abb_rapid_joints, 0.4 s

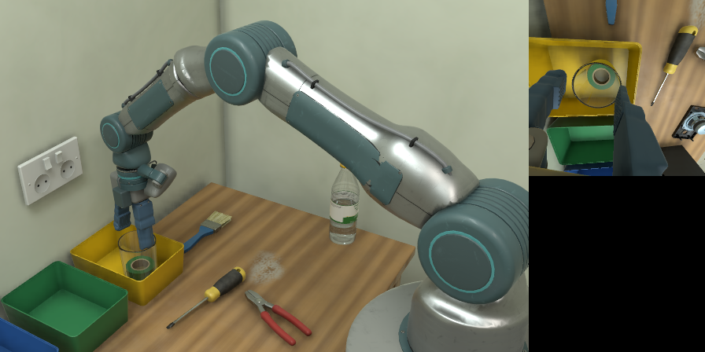R joints -36 64 65 1 56 -85, 580 401 112, -7 -4 -100, -86 -50 8, 73. Torso joints 217. Camera -552 428 900, 84 -21 -50, -24 -97 0
MoveAbsJ [-35.9,63.7,65.3,0.8,55.6,-84.9], vmax, fine, tool0;
g_MoveTo 73.3;
Set_torso [216.6];

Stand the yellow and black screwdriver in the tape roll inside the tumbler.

MoveAbsJ [-34.3,59.4,72.2,2.7,52.8,-89.0], vmax, fine, tool0;
g_MoveTo 65.3;
